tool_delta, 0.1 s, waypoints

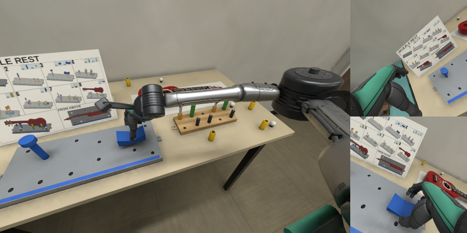R -140 381 332, -25 96 -9, -35 0 94, 60, tips 15 9 124, 24 84 126, 7 84 125, -10 41 64, -22 40 58. L -526 146 138, 1 100 0, 34 0 -94, 96, tips 15 12 123, 21 -106 124, 4 -106 125, -13 -107 122, -28 -104 102. Base. Head -20 36. Camera 471, 3 68 73, 100 -5 0

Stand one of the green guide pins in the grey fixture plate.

R492503485500500500489t500505500i500492500m500495500r500499501l500499501 L500500500500499500500 B500500500
